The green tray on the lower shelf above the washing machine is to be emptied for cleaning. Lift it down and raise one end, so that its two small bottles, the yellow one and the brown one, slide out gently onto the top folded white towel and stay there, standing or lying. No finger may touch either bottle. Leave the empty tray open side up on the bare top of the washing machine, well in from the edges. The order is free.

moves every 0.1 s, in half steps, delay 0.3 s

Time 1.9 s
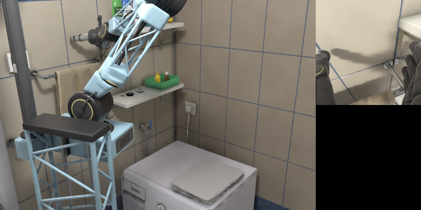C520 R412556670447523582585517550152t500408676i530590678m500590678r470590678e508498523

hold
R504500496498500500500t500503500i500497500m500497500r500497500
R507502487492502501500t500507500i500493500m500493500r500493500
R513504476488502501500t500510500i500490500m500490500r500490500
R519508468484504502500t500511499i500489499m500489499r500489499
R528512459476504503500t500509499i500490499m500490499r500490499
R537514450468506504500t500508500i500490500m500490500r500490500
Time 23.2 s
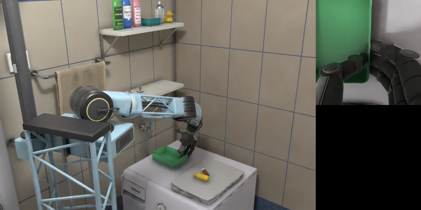C520 R536755725475595520566501575000t500489675i530509677m500510678r470509678e529633613

R500500500r500500499
Rt500498499i500502499m500502499r500502499
Rt500493500i500507500m500506500r500507500
Rt500487500i500511500m500510500r500511500
Rt500486501i500512501m500512501r500512501
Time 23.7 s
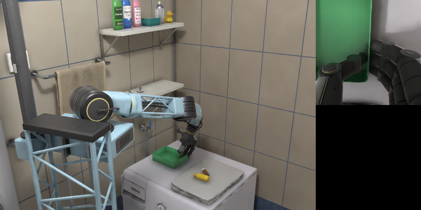C520 R536755725475595520566501575002t500486675i530512678m500512678r470512678e529633613

Rt500490501i500510500m500510500r500510500
Ri500506500
hold
Rr500501500
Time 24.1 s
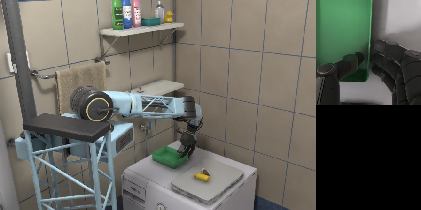C520 R536755725475595520566501575020t500477675i530521678m500520678r470521678e529633613

hold
R500492500
R500480500
R502460498
R503440494
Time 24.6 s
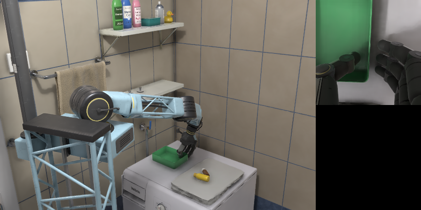C520 R536755725475595520566501575031t500472676i530527678m500526678r470527678e529633613

R507420487
R506412481e539432467
R509416475e538438462
R511426471e534444462
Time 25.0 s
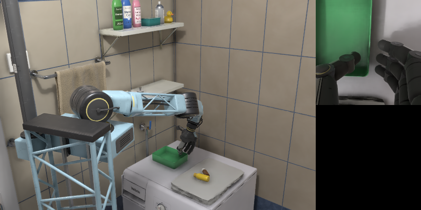C520 R536748724475595521566501575031t500472676i530527678m500526678r470527678e533626611

R511448475e525460469
R508468483e515480476
R503486492e507494489
hold
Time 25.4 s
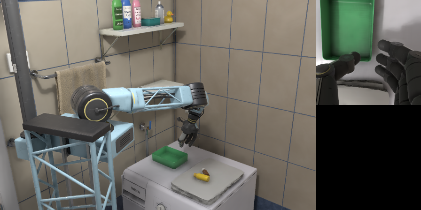C520 R538731719476595521566500575031t500472676i530527678m500526678r470527678e541612603

hold
hold
hold
hold
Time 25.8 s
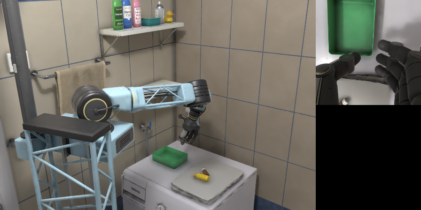C520 R539727717475595521566501575031t500472676i530527678m500526678r470527678e543609600

hold
hold
hold
hold
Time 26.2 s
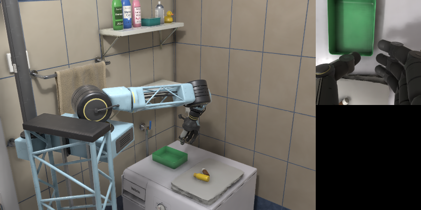C520 R539727717475595520566501575031t500472676i530527678m500526678r470527678e543609600

hold
hold
hold
hold
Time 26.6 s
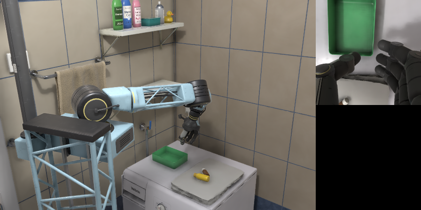C520 R539727717475595520566501576031t500472676i530527678m500526678r470527678e543609600

done
